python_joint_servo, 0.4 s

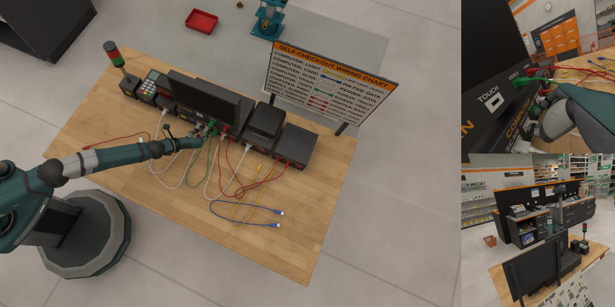R joints -50 69 49 -5 73, 599 693 915, -1 88 -47, 100 0 -3, 8, tips 12 33 123, 15 67 125, 7 44 65. Torso joints 570. Base. Camera 944 255 2088, -15 31 -94, 91 42 0
arm.servo_j([-0.868, 1.208, 0.855, -0.088, 1.282])
arm.gripper.move(0.008)
arm.move_thumb(0.012, 0.033, 0.123)
arm.move_index(0.015, 0.067, 0.125)
arm.move_middle(0.007, 0.044, 0.065)
torso.move(0.570)
base.move(0.000, 0.000, 0.000)

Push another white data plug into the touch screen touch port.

arm.servo_j([-0.861, 1.156, 0.946, -0.127, 1.282])
arm.gripper.move(0.011)
arm.move_thumb(0.014, 0.029, 0.124)
arm.move_index(0.015, 0.066, 0.125)
arm.move_middle(0.006, 0.044, 0.070)
